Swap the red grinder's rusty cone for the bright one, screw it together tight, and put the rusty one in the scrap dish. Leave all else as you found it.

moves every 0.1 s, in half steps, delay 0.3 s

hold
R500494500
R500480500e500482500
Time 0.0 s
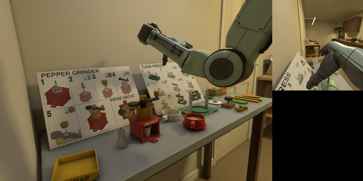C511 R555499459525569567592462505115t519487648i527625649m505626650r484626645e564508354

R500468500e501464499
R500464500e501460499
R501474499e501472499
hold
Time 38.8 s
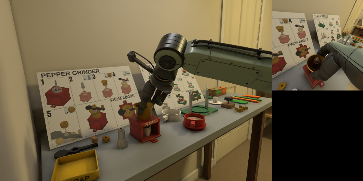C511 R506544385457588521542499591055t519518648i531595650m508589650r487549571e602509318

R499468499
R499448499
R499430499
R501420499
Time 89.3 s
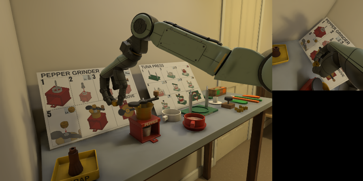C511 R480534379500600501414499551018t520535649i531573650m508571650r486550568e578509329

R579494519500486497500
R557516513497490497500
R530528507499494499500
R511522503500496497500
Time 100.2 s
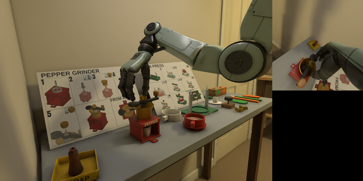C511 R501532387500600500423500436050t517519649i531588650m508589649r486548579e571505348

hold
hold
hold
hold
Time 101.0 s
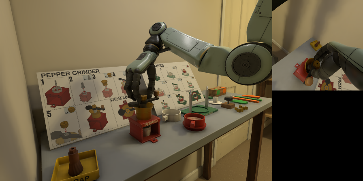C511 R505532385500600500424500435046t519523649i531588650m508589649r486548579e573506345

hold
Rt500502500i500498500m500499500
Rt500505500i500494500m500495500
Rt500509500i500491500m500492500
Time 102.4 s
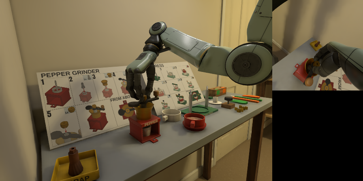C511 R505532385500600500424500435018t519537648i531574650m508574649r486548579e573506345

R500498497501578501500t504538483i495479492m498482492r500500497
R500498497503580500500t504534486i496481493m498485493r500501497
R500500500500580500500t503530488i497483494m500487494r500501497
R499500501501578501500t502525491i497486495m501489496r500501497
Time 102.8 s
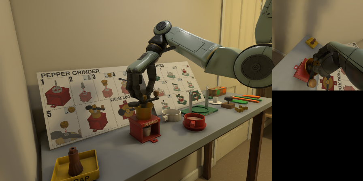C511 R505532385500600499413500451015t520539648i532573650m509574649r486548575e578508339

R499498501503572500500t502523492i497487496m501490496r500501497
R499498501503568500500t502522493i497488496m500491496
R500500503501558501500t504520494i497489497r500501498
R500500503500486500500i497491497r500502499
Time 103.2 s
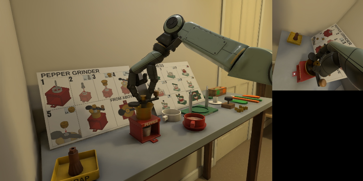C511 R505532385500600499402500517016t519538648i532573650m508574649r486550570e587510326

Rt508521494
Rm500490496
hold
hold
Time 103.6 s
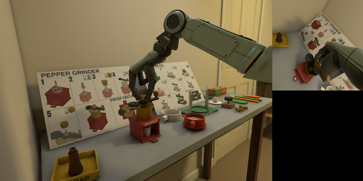C511 R505532384500600500413500549017t515538648i532572650m508575650r486551568e591510322

Rt503515496i498492498m500494498
Rt501504499i499498499m500498499
Rt500499500i500501500m500501500
hold
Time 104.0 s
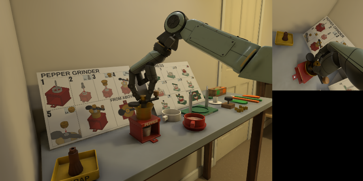C511 R505532384500600500407500537017t519538649i532573650m508574649r486552568e590510322

Rt500499500i500501500m500501500
Rm500501500
Rt500497500i500503500m500504500
Rt501494499i499509499m500507500r500498504
Rt501490500i499513499m500510500r500499506
Rt501493500i499509499r500499506
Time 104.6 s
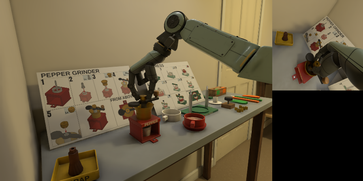C511 R505532385500600500407500537022t519535649i532575651m508576649r486552568e590510323

Rt500497500i500503500m500503500r500499506
Rr500498505
R500500500500492500500r500498505
R500500500500466500500
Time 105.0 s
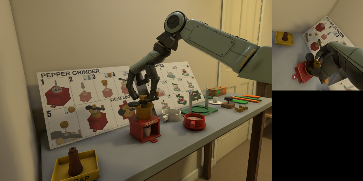C511 R505532385500600500407501537041t519526649i531587650m508586649r486551574e590510323

R501500501500440500500
R500500503499428501500
R499500501497420500500
R499500501499414499500
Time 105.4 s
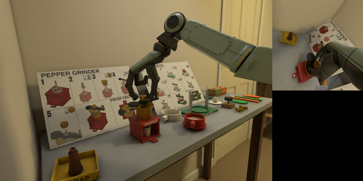C511 R505532385500600500402500520040t519526648i531586650m508586649r486548579e588510324

R500500500500410500500
R500498500499422501500
R500498500497458500500
R500500500499488499500
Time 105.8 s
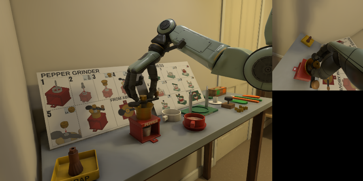C511 R505532385500600500409500459040t519526648i531586650m508586649r486548579e579508337

R501500499
hold
Rt500502500i499498500m500498500
Rt500505500i499494500m500495500
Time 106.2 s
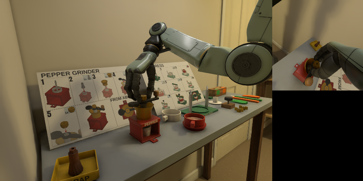C511 R505532385500600500424500435040t519526648i531586650m508586649r486548579e573506345

Rt500509500i500491500m500491500
Rt500510500i500489500m500490500
Rt500505500i500499500m500497500
Rt501515496i499492498m500493498r500500498
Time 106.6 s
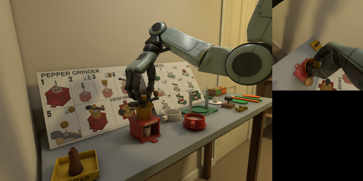C511 R505532385500600500424500436034t519529648i530582650m508582649r486548579e573506345

Rt504533487i498484494m499485493r500500496
Rt507548475i497475490m499476488
R501498499500504500500r500500496
R501498499499516499500t506547475i495475490m499478489r500500497
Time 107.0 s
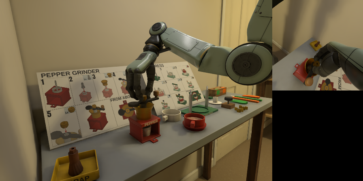C511 R505532385500600500424500436019t520537648i530575649m508576649r486548578e573506345

R503496497500530497500t505546476r500500497
R503496497501542499500t505543478i495477491m497479490r500501497
R501498499501552501500t507540481i497479492m498480491r500501497
R499498501501566501500t510536484i497483493m499483492r500501497
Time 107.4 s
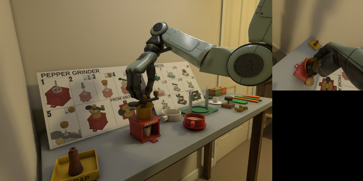C511 R505532385500600499420500440015t520540647i532574649m509574648r486548574e574506344

R499498501501578499500t511530488i496486495m501485493r500501497
R500498503501580499500t512526491i496489496m501487495
R499498504503578500500t514522493i496491497m500487495r500501498
R500498506503574500500t518521493r500502499
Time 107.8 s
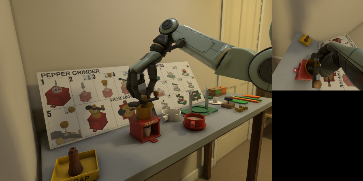C511 R506532385501600499401500483014t513540647i532571649m507575649r486550570e581509335

R501498501501570499500t518520494m499489496
R501498499501568499500t518520494m500494498
R500498492503566500500t517521493i497484494m500498499
R496498490503566500500m501502501
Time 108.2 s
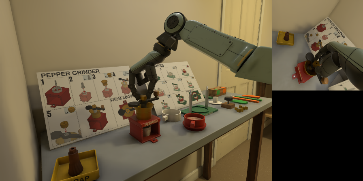C511 R505532386501600499408501539013t511541646i532575650m507570648r486551568e589510324

R494498492501564499500t517519494m500503501
R493498496501564499500
R494500497499568499500t517520493m500497499
R494500497499572499500
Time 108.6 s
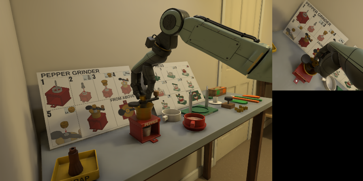C511 R506532385500600500439500579011t514541647i531576650m507568647r486552568e593510320

R490498496501556499500t519520493m500496498
R487498496501526499500t509522493i498485496m500495498
hold
R497500500500500500500t511520494
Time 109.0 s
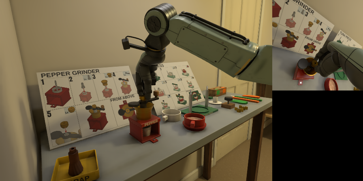C511 R507532386500600499480501598009t513542647i531575650m507567647r486552568e588510323

Rt512520494i498484496m500497500
hold
R496502499
Rt512521493i496483494m500496499
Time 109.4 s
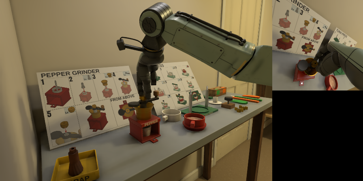C511 R507532385500600501491499600004t510545646i531574650m508563645r486552568e586510324

R497500500500500500500t511518495i496484495m500498500
Rt511517495
hold
hold
hold
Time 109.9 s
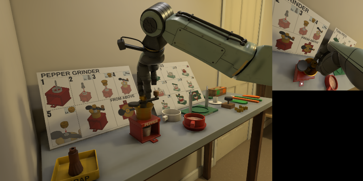C511 R507532386499600502492498600000t510547646i532573651m508560646r486552568e586510323

Rt511512497i498489496m500504501r500499501
Rt510496500i499500498m500515503r500498505
Rt510482502i500510499m500523504r500495509
Rt510480502i500512499m500522503r500497509
Rt510481503i499512500r500499507
Rt504491501i499505500r500501504
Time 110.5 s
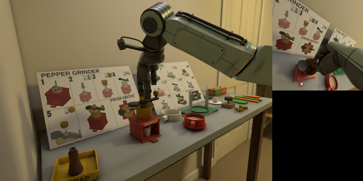C511 R507532386499600502492498600008t510544646i532574650m508569648r486550570e587510323

R501502499t500498500m501501500
Rt499502500
R500502500497490497500
R493504499497476497500
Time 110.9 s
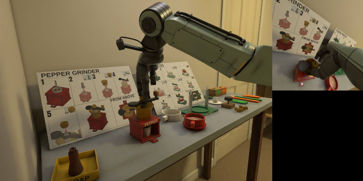C511 R507532386499600501491499600043t521524649i531586650m508586650r486548579e586510324

R493502499497458497500
R499500499497444500500
R503500500499438501500
R503500500500436503500
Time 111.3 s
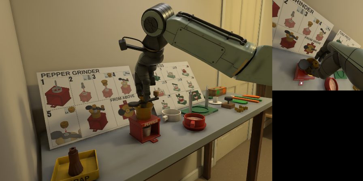C511 R506532385501600500478500598041t520526649i531586650m509586650r486549580e587510323

R500500500500436503500
R500500500499436501500
R500500500500436500500
R499500501501436501500
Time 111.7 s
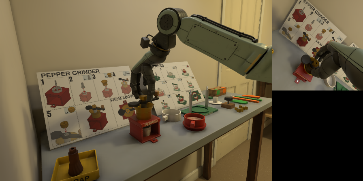C511 R506532385501600499436501577041t520526649i531586650m509586650r486549580e592510321

R500500500499434501500
R501500501497432500500
R501500501497436500500
R499500501499460501500
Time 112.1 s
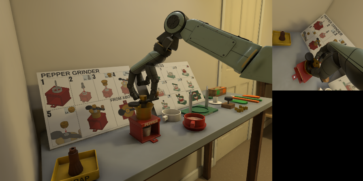C511 R506532385501600500407501537041t520526649i531586650m509586650r486549580e590510322

R500500500
R501500499499498499500
hold
hold
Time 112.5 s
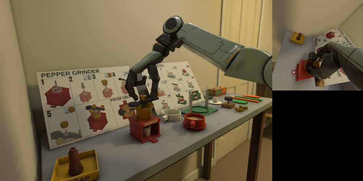C511 R506532386500600500400500500041t520526649i531586650m509586650r486549580e585510329

hold
hold
Rt500504500i500497500m500496500
Rt500508500i500493500m500493500
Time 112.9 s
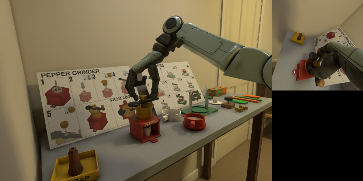C511 R506532385501600499400501499041t520526649i531586650m509586650r486549580e584510330

Rt500510500i500490500m500490500
Rt499511500i500489500m500489500
Rt500512497i499494499m499494498r500500499
Rt503527490i498487495m499488494r500500497
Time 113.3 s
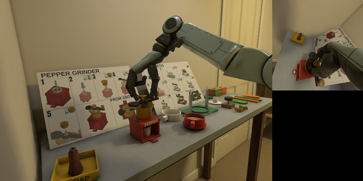C511 R506532385501600499400501499031t520531649i531581650m509581650r486549580e584510330

R503500500t505541479i497480491m498481489r500500496
Rt506542479i497479491m499480490
R500498500500508500500t506543477i496476490m499479489r500500497
R497496497501520501500t506545476i495472489m500479490r500500497
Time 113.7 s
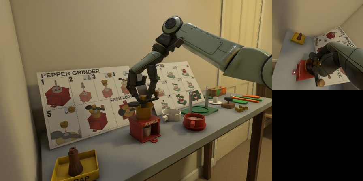C511 R506532385501600499400501499018t520539648i531577650m508576649r486549578e584510330

R496496496501532501500r500500497
R496496499501542501500t507544477m499480491r500501497
R496496499500542500500t507543478i497474490m498481491r500501497
R497496500501532501500t508539481i498478492m498483492r500501497
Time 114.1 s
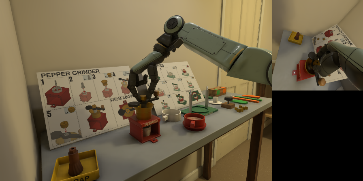C511 R506532385500600499400500510016t519540647i530577649m508573648r486549574e586510328

R497496503503526500500t510536484i498481493m500484493r500501497
R499496504500524500500t511533486i498482494m501485494r500501497
R499496504500522500500t512531487i497484494m501486494r500501498
R500500500501492499500m500486494r500501499
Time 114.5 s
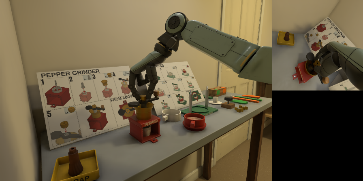C511 R506532385500600499406500534015t514540647i530575649m507574648r486550571e590510323

Rt513531487
Ri496484494
hold
hold
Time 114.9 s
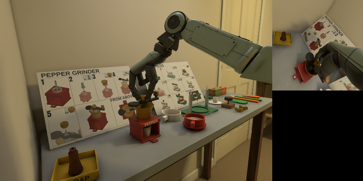C511 R506532385500600500408501539015t515540647i532575649m508574649r486551568e591510322

R500500500500526500500t506516495i498491497m500493497
R499500501500548500500t499500500i501500500m500499500
R500500500500542500500t500499500i500501500m500501500
R501500501500526500500i499502500
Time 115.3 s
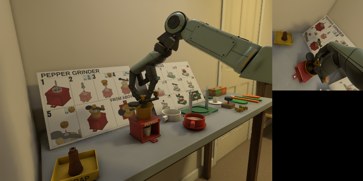C511 R506532385501600499409501541015t515540647i532575649m508574649r486551568e590510322

R501500501500512500500t502500500i499501500
R500500500500506500500t502499500i500501500m500500499
Rt502495500i500505500m500505500r500500501
R499498499500502500500t504489500i499510500m500509500r500498506
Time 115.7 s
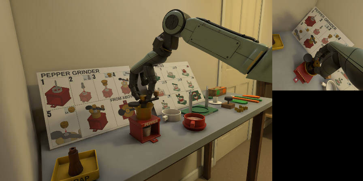C511 R506532385500600499423501563019t514538647i532577649m508576649r486551568e593510320

R500482500t504487501i499510500m500511501r500499506
R501464501t503492501i499506500m500507501r500499506
R504454501494506506500i499501501m500502501r500499506
R507454501487514513500r500499505
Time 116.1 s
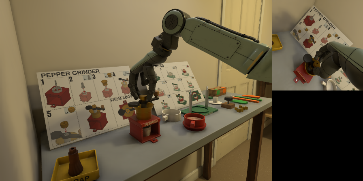C511 R506532385500600499424501565033t517531648i532584650m508582649r486550571e593510320

R511454500485516519500i500499500r500499504
R516456498483518520500
R517456497483518520500
R518458496483518520500
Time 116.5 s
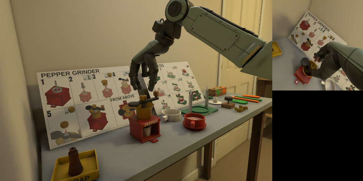C511 R506522385493600494429499570042t519525648i531587650m508587650r486549578e590510322

R518460498483516517500
R517462497485516516500
R511470497489512514500
R507480498492508509500
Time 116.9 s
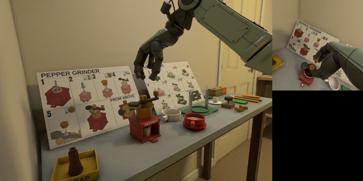C511 R510512383476596483439498580042t519525648i531586650m508586650r486548579e592510321

R504490501496504504500
hold
hold
hold
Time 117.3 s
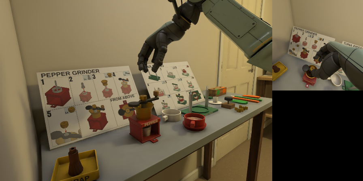C511 R511506383466592479446500584042t519525648i531586650m508586650r486548579e592510320

hold
hold
hold
hold
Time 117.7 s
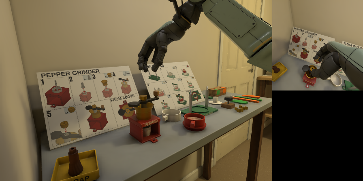C511 R512506383465591478446500584042t519525648i531586650m508586650r486548579e592510320

hold
hold
hold
hold
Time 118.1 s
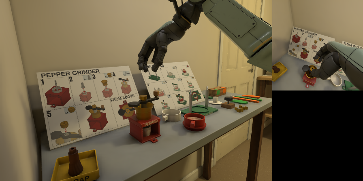C511 R512506383466591478446500584042t519525648i531586650m508586650r486548579e592510320

done
